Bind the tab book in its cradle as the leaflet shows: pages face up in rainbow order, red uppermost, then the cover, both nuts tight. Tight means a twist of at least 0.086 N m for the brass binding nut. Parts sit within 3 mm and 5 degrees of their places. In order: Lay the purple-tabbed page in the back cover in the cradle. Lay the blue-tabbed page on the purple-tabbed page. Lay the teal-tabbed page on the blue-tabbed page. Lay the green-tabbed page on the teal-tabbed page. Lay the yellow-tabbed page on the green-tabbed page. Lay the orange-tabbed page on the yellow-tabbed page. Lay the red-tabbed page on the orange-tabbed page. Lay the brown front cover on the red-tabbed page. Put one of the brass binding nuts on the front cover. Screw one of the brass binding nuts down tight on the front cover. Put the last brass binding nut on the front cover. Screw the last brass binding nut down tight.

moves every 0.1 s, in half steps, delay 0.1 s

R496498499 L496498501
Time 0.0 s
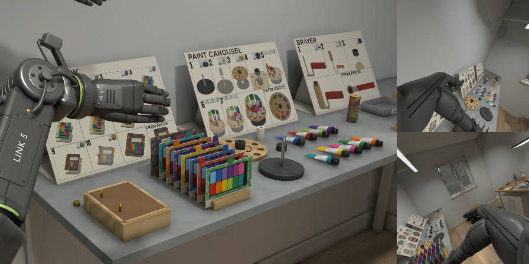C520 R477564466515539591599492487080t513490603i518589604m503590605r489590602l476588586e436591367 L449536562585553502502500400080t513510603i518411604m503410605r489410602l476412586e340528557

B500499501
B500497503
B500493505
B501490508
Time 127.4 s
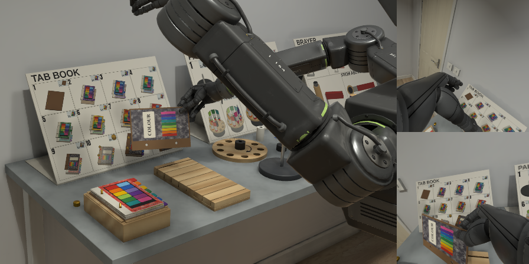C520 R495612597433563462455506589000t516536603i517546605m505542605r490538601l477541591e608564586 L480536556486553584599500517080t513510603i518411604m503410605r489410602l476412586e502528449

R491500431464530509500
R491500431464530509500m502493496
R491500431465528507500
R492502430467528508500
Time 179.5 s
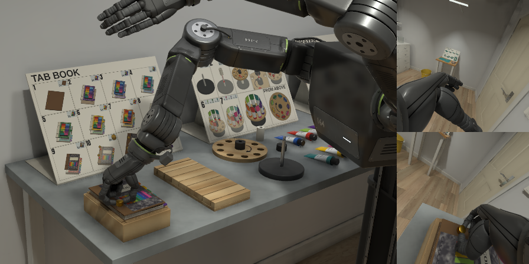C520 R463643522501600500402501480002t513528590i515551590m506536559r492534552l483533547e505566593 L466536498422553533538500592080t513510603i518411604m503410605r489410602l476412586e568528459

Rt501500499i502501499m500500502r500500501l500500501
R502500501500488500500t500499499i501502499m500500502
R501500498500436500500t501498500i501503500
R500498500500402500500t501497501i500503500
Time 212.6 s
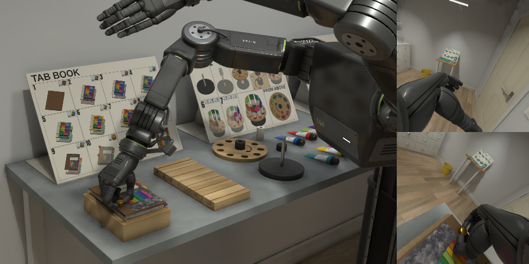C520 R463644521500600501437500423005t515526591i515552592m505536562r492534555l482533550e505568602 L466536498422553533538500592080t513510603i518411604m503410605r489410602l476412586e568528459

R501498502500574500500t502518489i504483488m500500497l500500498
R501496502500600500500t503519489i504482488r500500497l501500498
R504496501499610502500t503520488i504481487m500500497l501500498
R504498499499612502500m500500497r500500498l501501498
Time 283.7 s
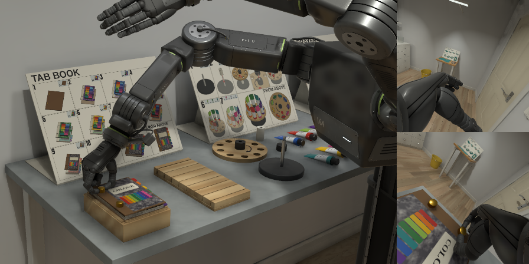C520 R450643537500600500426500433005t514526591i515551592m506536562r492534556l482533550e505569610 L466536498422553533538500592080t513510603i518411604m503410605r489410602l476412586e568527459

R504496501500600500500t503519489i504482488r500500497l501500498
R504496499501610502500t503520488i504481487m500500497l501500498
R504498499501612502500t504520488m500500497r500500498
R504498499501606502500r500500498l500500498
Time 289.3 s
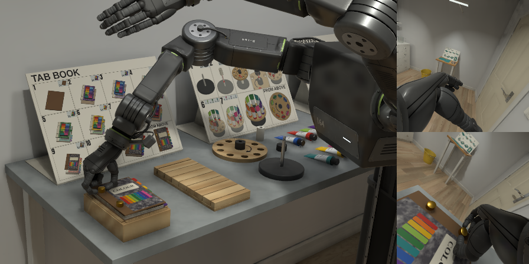C520 R450644537500600501423501436008t514524590i515554592m505536562r492533555l482533549e505568609 L466536498422553533538500592080t513510603i518411604m503410605r489410602l476412586e568527459

R502498501498496501500t500498500i501495500
R502498501498516499500i500497500
R502498501501552498500t500505497i501494496m500500499r500500499e497500481
R502498501500584500500t502515493i503487491m500500497r500500498l500500498
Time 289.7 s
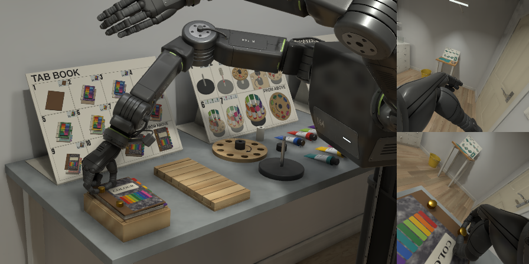C520 R450644537500600500423500437007t514524590i515550592m505536563r491533556l482533550e505569610 L466536498422553533538500592080t513510603i518411604m503410605r489410602l476412586e568527459

R504496501499604502500t503519490i504484488r500500497l501500498
R504496501501610502500t503520490i504482488m500500497
R504496499501612502500i504482487m500500497r500500498l501501498
R506498500501598502500t501512494i502488493m500500499l500500499
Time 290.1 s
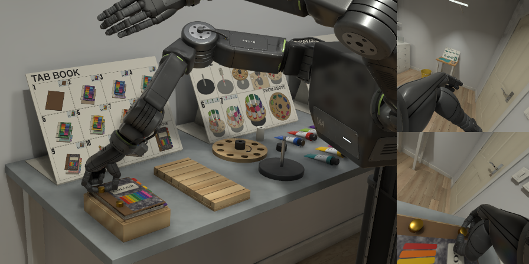C520 R450644537501600500400501493004t515526590i515550592m505536559r492533553l482533548e505569603 L466536498422553533538500592080t513510603i518411604m503410605r489410602l476412586e568527459

R506500500501566502500t500502499i500498499m500500501r500500501l500500501
R506500500500518500500t500499500i498501500m500500502
R504500499500462500500t501497500i495503500l500500501
R502498501500418500500t501497500i498502499
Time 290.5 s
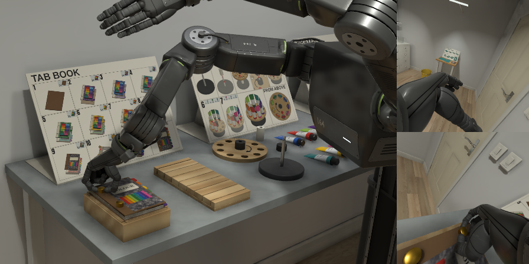C520 R451644537500600500403500525005t514526590i516551592m505536560r492533554l482533548e505570594 L466536498422553533538500592080t513510603i518411604m503410605r489410602l476412586e568527459

R501496502500392500500t500496500i499502499
R501496502500384500500t500498500i499502500
R499496502499386502500t500500499i499502500
R498496499498400501500t500503500i500497500m500500503r500500502l500499502
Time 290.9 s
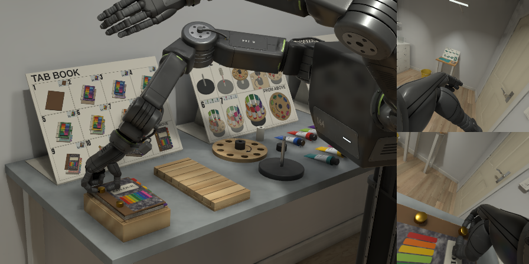C520 R451644537501600501407501463010t514522590i515554591m505536560r492533554l482533548e505569606 L466536498422553533539500592080t513510603i518411604m503410605r489410602l476412586e568527459

R498498499498434501500t500504500i500495500
R500500500498470501500t500504501m500500502
R502500501498494501500t500504501i500501500
R502498501498510499500t501503499i501496498e500492492
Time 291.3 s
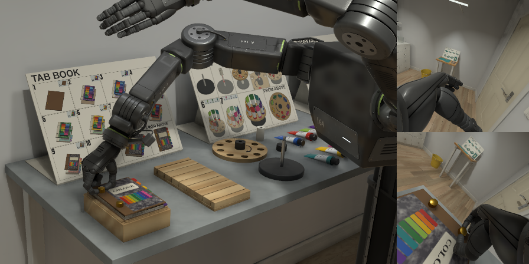C520 R450644537500600501427501432005t514525590i515551592m505536562r492533556l482532550e505571611 L466536498422553533538500592080t513510603i518411604m503410605r489410602l476412586e568527459

R502498501500544500500t501511494i502488493m500500498r500500498l501501498
R502496501500578500500t502517489i504481488m500500497
R502496499500602500500t502519489i504481487r500500497
R504496499499610502500t503520488i504481487m500500497l500500498
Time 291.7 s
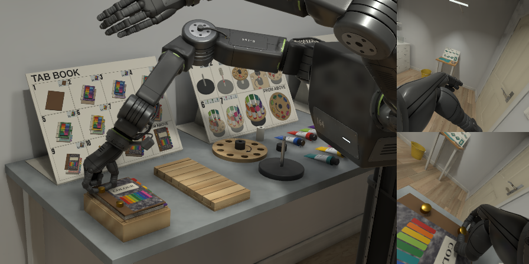C520 R450644537501600500410501457004t514526590i515550591m505536560r492533554l482533548e505568608 L466536498422553533538500592080t513510603i518411604m503410605r489410602l476412586e568528460

R504496499501612502500i504481487m500500497r500500498
R504498499501604502500r500500498l500500498
R505498497502570501500m500500497r500500498l501500498
R505498497502534501500
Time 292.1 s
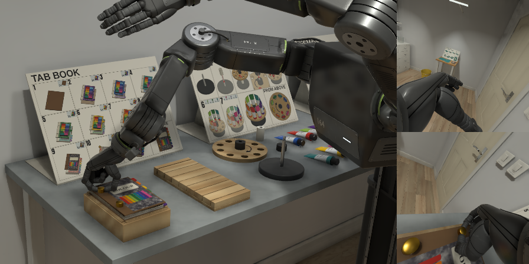C520 R451644537500600499402500521003t513527590i516550592m505536557r492533551l482533546e505568597 L466536498422553533538500592080t513510603i518411604m503410605r489410602l476412586e568528460

Rt505520487m500500497r500500498l500501498
hold
hold
R504500499500504500500t504515492i503485491m500501499l500500499
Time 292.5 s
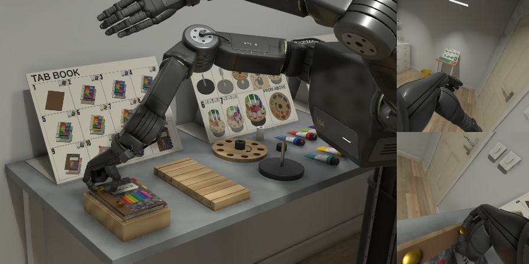C520 R451644537500600500404500529003t513527590i515550592m505536554r492533549l482534544e505569593 L466536498422553533538500592080t513510603i518411604m503410605r489410602l476412586e568528460

R505500497500498500500t501505498i501495498m500500501l500499500
R505500497500464500500t500499500i500501500m500500501r500500501l500500501
R502500499500424500500t499498500
R502498501500396500500t500497500i500501500
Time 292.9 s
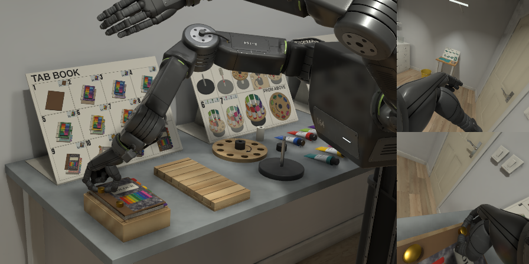C520 R451644537500600500402500518005t513526591i515552592m505537554r492533550l482534544e505569594 L466536498422553533538500592080t513510603i518411604m503410605r489410602l476412586e568528459

R502496501500386500500t500497500i500502500
R500496500498386499500t500495500i499506500m500500502r500500501l500500501
R498496499498392499500t502502500i500500499m500500508r500501505l501499505
R498498499498424501500t502505500i500499500
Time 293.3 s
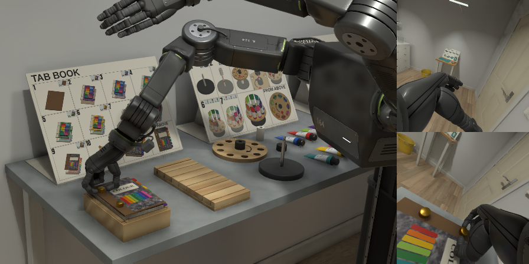C520 R451644537501600501412501452011t513522590i515555592m505536556r492533551l482534545e505568607 L466536498422553533539500592080t513510603i518411604m503410605r489410602l476412586e568528459

Rt502505500i500499500
R502500501498490501500t501503500
R502498501498502499500t500502498i500496498
R502498501500532500500t501509495i502489494m500500498r500500498l500500498e499498489
